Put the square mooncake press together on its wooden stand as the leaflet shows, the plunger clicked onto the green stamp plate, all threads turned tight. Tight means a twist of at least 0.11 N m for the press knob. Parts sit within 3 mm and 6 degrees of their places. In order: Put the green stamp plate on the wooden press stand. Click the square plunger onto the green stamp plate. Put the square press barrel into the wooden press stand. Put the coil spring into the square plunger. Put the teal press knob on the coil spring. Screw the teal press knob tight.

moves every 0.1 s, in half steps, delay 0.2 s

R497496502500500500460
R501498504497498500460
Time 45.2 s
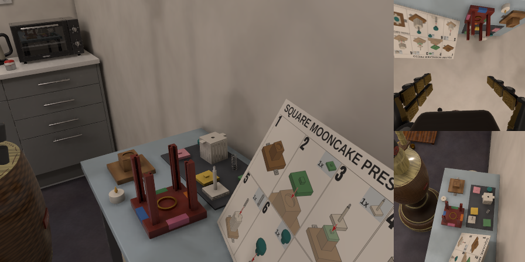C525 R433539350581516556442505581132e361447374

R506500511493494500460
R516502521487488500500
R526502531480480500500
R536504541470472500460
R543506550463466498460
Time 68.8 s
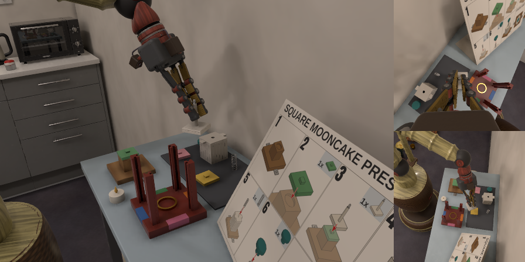C525 R492568432542588478455499410008e364486425

R419496546501462502500
R418498544501462502500
R419500546501462502500
R423506544501462502500
R426516541501462502500
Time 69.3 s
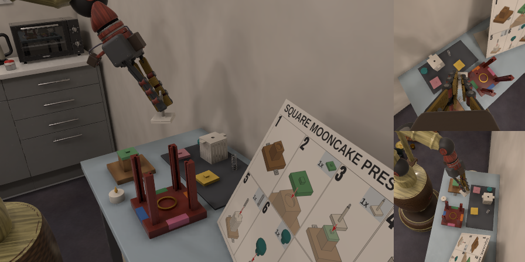C525 R471567444547588494490499401008e342485420

R434534535502462503500
R441548532502460503500
R449562529501460502500
R452570526501462502500
R457566523501466502500
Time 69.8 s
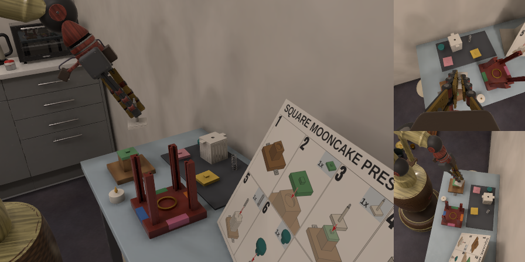C525 R453576455546588511526499403008e327488414

R463558518501472502500e498498501
R473540511501480502500
R482524506501488502500
R491510502500494500500
hold
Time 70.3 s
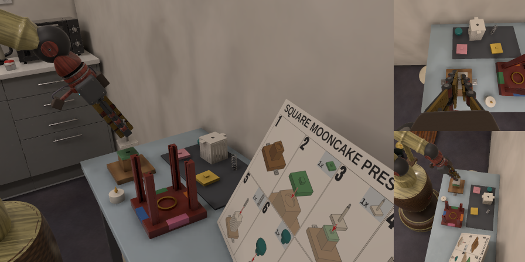C525 R444591461541588523550499413008e325489414

R498498497
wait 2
R499500498
R499504498
R498510497
R498514497
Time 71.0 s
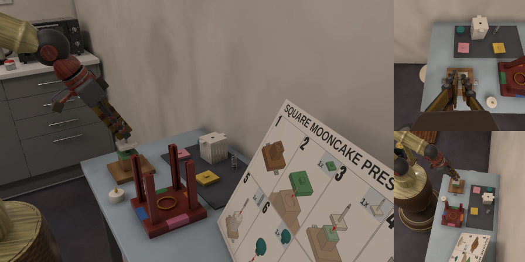C525 R443592461541588523551499414008e325489414

R498514497
R498512497
R498512497
R499512498
R499518498501498502500
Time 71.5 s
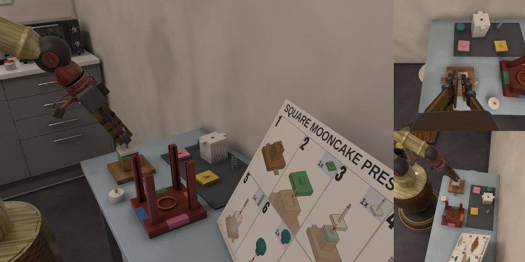C525 R443596461541588523551499414008e327489414

R499524498
R499526498
R499528498
hold
hold
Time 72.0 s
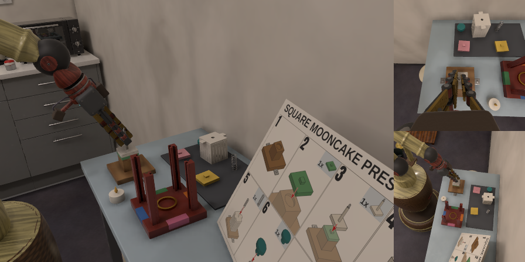C525 R443596461541588525552500414008e327489415

R499524498
R499516498
R499504498
R499492498
R499486498
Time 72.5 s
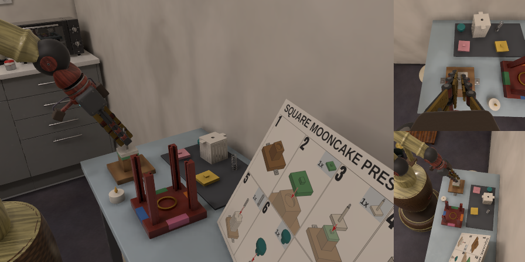C525 R443596461541588525552500414008e327489415

R499482498
hold
R498492497
hold
hold
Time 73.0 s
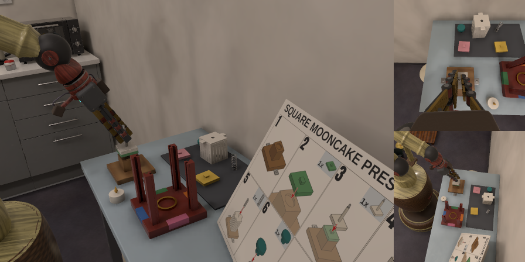C525 R443594461540588524552500414008e326489414

R499500498
R499502498
R499504498
R499504498
R498504497
R498504497
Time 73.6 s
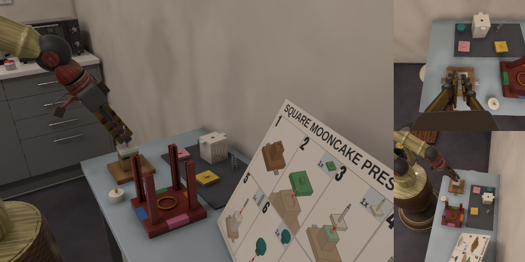C525 R444595461540588524552500414008e327489414

hold
R500500497
hold
hold
R499500498500500500540
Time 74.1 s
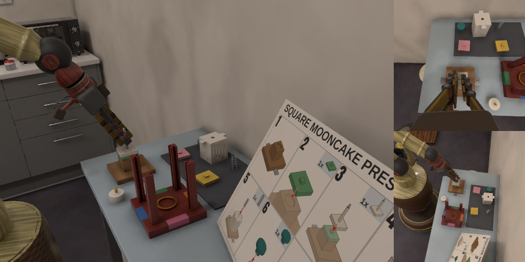C525 R443596461540588524552500414008e327489415

R499500498500500500540
R499500498500500500540
R499500498500500500540
R499498498500500500540
R498496497500500500540
R498496497500500500540
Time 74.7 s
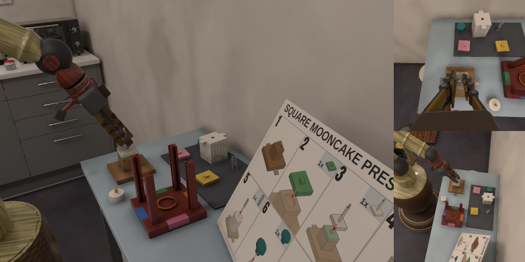C525 R444597461540588524552500414020e327489415

R498496497500500500540
R499496498500500500539
hold
hold
hold
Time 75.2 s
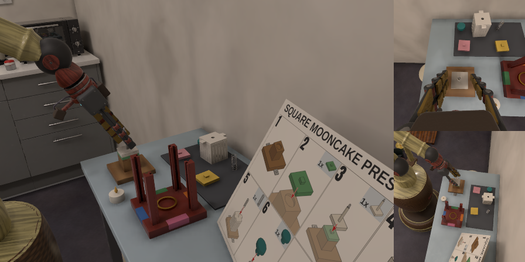C525 R443597461540588524552500414064e327489415

hold
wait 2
R496492495
R492484493
R488470491
R486460488
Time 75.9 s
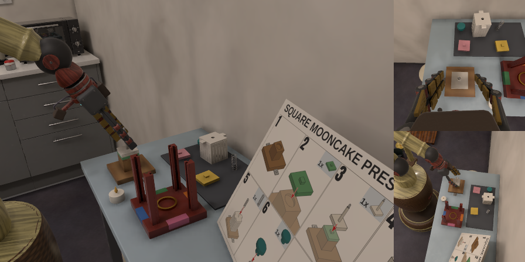C525 R443596461540588524552500414080e327489415

R494448489
R508442491
R533446497501500502500
R556456501
R578472506502500499500
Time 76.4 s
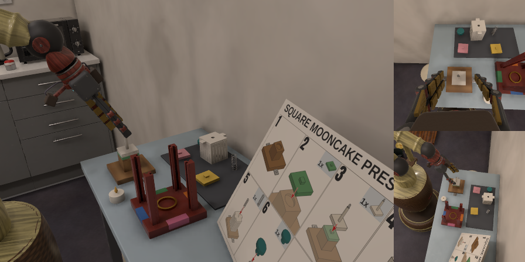C525 R443584459540588524552500414080e322489414

R589484508
R594494509
R597496509
R594504509500498497500
R592512508
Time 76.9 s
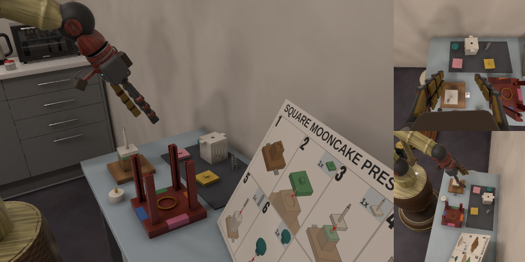C525 R463579461540588525552501414080e339486419

R584526509
R576540508
R564550505502500496500
R551548504
R534534502
